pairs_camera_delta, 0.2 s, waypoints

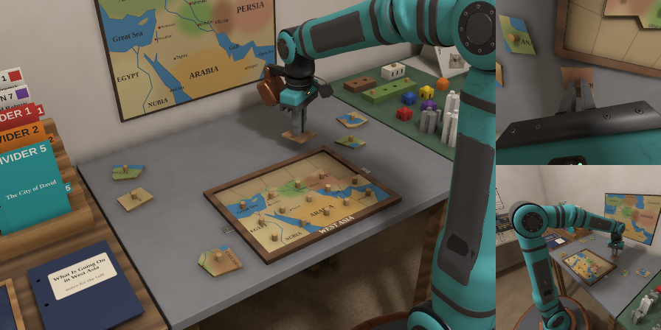R 130 -91 1287, 5 83 56, -56 48 -67, 10. Camera 702, -6 -83 -55

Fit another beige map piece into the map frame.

position x=+45 y=+32 z=-55 rotation rx=+0.3 ry=+7.2 rz=+4.5 grip=-10
